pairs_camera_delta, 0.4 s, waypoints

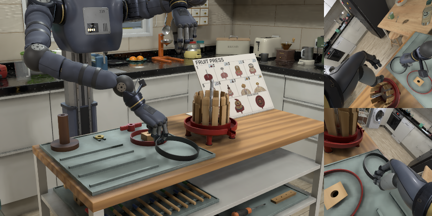R -14 109 1276, 7 91 41, 91 11 -40, 0, tips 16 41 124, 25 53 125, 9 53 125, -10 41 58, -21 40 53. L 59 -206 1261, -2 95 32, -30 -31 90, 26, tips 15 -26 124, 24 -67 125, 6 -67 125, -10 -40 66, -21 -39 59. Base. Camera 499, 0 -96 -27

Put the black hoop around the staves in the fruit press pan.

R: position x=-28 y=-45 z=-19 rotation rx=+0.0 ry=-0.1 rz=+0.0 thumb thumb_x=+2 thumb_y=+26 thumb_z=-12 index index_x=-4 index_y=-13 index_z=-6 middle middle_x=-4 middle_y=-14 middle_z=-7 ring ring_x=+0 ring_y=+1 ring_z=-2 little little_x=+0 little_y=+1 little_z=-2 | L: position x=+0 y=+0 z=+0 thumb thumb_x=+0 thumb_y=+0 thumb_z=+0 index index_x=-1 index_y=-1 index_z=-1 middle middle_x=-1 middle_y=+0 middle_z=-1 ring ring_x=+0 ring_y=+0 ring_z=+0 little little_x=+0 little_y=+0 little_z=+0 | base forward=+0 left=+0 turn_left=+0.0
